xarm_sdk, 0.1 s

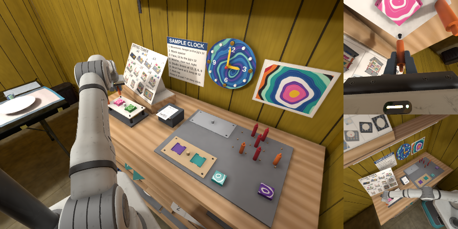R 398 772 130, 23 45 -86, -89 45 -1, 16. Camera 114 -206 660, 46 63 -63, 79 -61 -4
arm.set_servo_cartesian([397.9, 771.6, 129.5, -179.4, 30.2, -116.4])
arm.set_gripper_position(125)

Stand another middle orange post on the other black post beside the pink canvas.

arm.set_servo_cartesian([398.0, 771.8, 119.3, -179.4, 30.2, -116.4])
arm.set_gripper_position(2)
